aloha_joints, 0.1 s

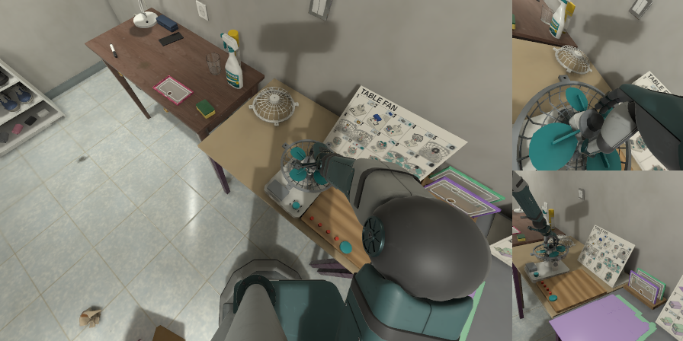R joints -80 43 104 -5 6, 151 598 180, -6 4 -100, 27 96 2, 68, tips 15 5 124, 21 88 126, 4 89 125. Torso joints 715. Base. Head 90 65. Camera -60 234 884, 0 42 -91, 100 0 0
[-1.388, 0.751, 1.809, -0.085, 0.113, 0.71, 0.015, 0.005, 0.124, 0.021, 0.088, 0.126, 0.004, 0.089, 0.125, 0.715, 0.000, 0.000, 0.000, 1.570, 1.134]

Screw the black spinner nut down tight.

[-1.389, 0.751, 1.809, -0.085, 0.113, 0.62, 0.015, 0.010, 0.124, 0.021, 0.084, 0.126, 0.004, 0.084, 0.125, 0.715, 0.000, 0.000, 0.000, 1.569, 1.134]
